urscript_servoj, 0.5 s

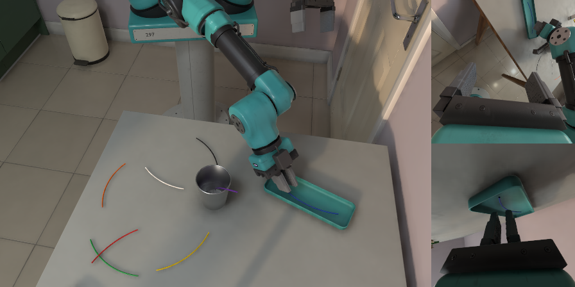R joints -26 86 31 -9 33 -5, 881 195 41, 49 43 -76, -56 82 11, 13. L joints 10 11 120 125 -13 65, 538 305 234, 62 2 -79, 42 -86 31, 94. Camera 1354 -2 768, -64 4 -77, 7 100 -1
servoj([-0.4515, 1.5026, 0.5488, -0.1542, 0.5703, -0.0859]) # right
rq_move(220) # right
servoj([0.1689, 0.1987, 2.0876, 2.1845, -0.2194, 1.1363]) # left
rq_move(0) # left

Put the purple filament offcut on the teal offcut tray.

servoj([-0.4476, 1.2446, 0.9636, -0.2400, 0.4754, -0.0977]) # right
servoj([0.1227, 0.2703, 2.0186, 2.1797, -0.2472, 1.1608]) # left
rq_move(60) # left
